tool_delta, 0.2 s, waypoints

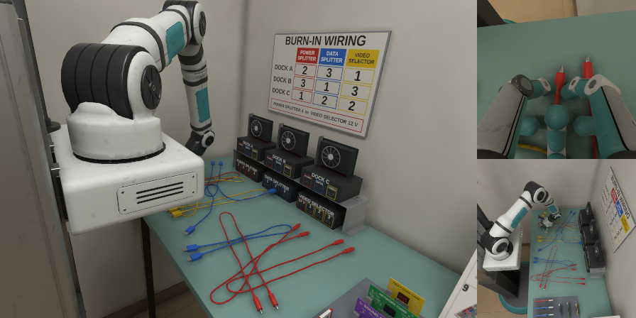R -242 498 896, -50 82 -28, 29 47 83, 26, tips 0 -14 145, 16 1 142, 16 22 108, 13 -17 93, -26 -9 108. Base. Camera 1305, 2 36 93, 100 -6 0

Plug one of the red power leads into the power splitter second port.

R499504502499500500485t500516490i486496492m500500500r500500500l500500500 B500500500
